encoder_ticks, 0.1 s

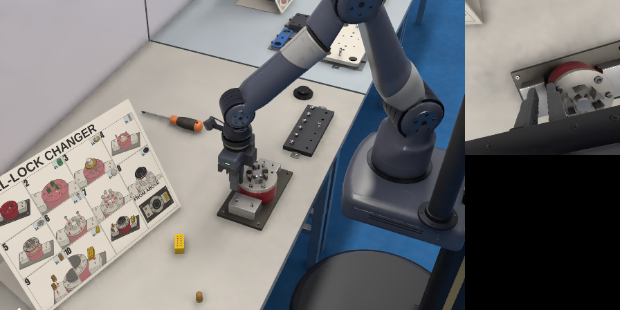R joints -35 37 95 0 48 36, 406 248 77, 0 0 -100, -1 -100 0, 16. Torso joints 535. Base. Camera 5 1190 1069, 30 -69 -66, -91 -40 0
1647,2470,3128,2052,2595,2452,16,535,0,0,2048

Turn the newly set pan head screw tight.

1648,2466,3123,2044,2605,2456,0,535,0,0,2048
